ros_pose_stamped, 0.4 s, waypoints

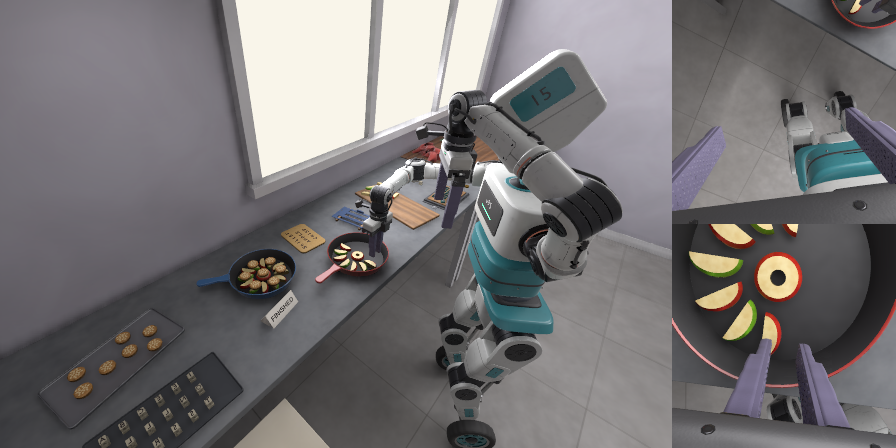R 484 -79 930, 0 0 -100, -58 -82 0, 27. L 325 164 1294, 0 0 -100, 0 -100 0, 128. Base. Camera 514 879 1718, 11 -82 -57, -99 -13 0
right_pose: {position: {x: 0.4837, y: -0.0785, z: 0.9297}, orientation: {x: -0.953, y: 0.304, z: -0.001, w: 0.001}}
right_gripper: {position: 0.0271}
left_pose: {position: {x: 0.3255, y: 0.1639, z: 1.2941}, orientation: {x: 1.000, y: 0.000, z: 0.000, w: 0.000}}
left_gripper: {position: 0.1280}
base: {forward: 0.0000, left: 0.0000, turn_left: 0.000}

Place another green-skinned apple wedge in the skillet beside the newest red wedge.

right_pose: {position: {x: 0.4517, y: -0.2106, z: 0.9486}, orientation: {x: -0.947, y: 0.320, z: 0.001, w: 0.002}}
right_gripper: {position: 0.0384}
left_pose: {position: {x: 0.3255, y: 0.1637, z: 1.2942}, orientation: {x: 1.000, y: 0.000, z: 0.000, w: 0.000}}
base: {forward: 0.0002, left: 0.0001, turn_left: 0.000}
